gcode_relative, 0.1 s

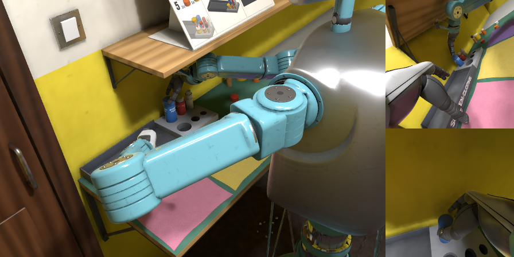R 631 -3 134, 36 47 -80, 78 -63 -1, 32, tips 15 14 124, 15 79 126, 6 44 74. L 459 244 117, 27 -26 -93, -68 63 -37, 96, tips 15 12 123, 21 -106 124, 4 -106 125. Base. Camera -217 738 813, 57 -57 -60, -75 -66 -9

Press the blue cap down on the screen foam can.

T1 G91 G1 X-0.2 Y0.2 Z1.3 A-0.3 B-0.3 C0.0 S32.4
